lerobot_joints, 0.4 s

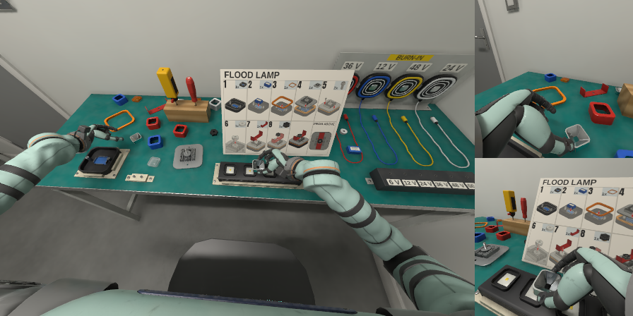R joints 23 34 -32 131 48 -78 94, 416 -44 79, 0 66 -75, 100 0 0, 22, tips 12 15 104, 13 63 105, 6 38 53. L joints 3 72 -3 92 67 -32 82, 526 509 69, 50 -49 -72, -70 -72 0, 34, tips 13 -8 105, 13 -71 106, 5 -37 63. Torso joints 223. Base. Camera 146 7 533, 54 5 -84, 7 -100 -1
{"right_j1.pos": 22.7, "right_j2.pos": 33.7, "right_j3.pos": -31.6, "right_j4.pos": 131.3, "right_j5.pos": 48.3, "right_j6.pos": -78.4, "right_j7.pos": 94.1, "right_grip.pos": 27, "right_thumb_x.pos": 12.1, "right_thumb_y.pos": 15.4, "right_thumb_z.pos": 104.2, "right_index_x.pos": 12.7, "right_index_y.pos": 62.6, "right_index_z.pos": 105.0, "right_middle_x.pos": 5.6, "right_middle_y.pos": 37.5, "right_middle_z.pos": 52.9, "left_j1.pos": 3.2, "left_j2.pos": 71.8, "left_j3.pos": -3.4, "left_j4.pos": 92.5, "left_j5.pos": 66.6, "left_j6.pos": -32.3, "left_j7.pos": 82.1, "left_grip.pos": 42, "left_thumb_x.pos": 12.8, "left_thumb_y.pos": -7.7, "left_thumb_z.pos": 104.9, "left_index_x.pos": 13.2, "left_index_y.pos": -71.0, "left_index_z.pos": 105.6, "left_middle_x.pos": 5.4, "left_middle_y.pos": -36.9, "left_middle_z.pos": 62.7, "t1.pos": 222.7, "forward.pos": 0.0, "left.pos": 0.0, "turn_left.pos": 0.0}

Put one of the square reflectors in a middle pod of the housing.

{"right_j1.pos": 22.7, "right_j2.pos": 29.0, "right_j3.pos": -35.2, "right_j4.pos": 128.1, "right_j5.pos": 42.5, "right_j6.pos": -77.3, "right_j7.pos": 94.1, "right_grip.pos": 9, "right_thumb_x.pos": 12.9, "right_thumb_y.pos": 29.4, "right_thumb_z.pos": 101.3, "right_index_x.pos": 14.1, "right_index_y.pos": 50.0, "right_index_z.pos": 102.6, "right_middle_x.pos": 5.7, "right_middle_y.pos": 37.1, "right_middle_z.pos": 53.1, "left_j1.pos": 3.1, "left_j2.pos": 71.8, "left_j3.pos": -3.3, "left_j4.pos": 92.6, "left_j5.pos": 66.5, "left_j6.pos": -32.3, "left_j7.pos": 82.2, "left_grip.pos": 42, "left_thumb_x.pos": 12.9, "left_thumb_y.pos": -7.6, "left_thumb_z.pos": 104.9, "left_index_x.pos": 13.2, "left_index_y.pos": -71.2, "left_index_z.pos": 105.6, "left_middle_x.pos": 5.4, "left_middle_y.pos": -36.9, "left_middle_z.pos": 62.8, "t1.pos": 222.8, "forward.pos": -0.1, "left.pos": -0.1, "turn_left.pos": 0.0}
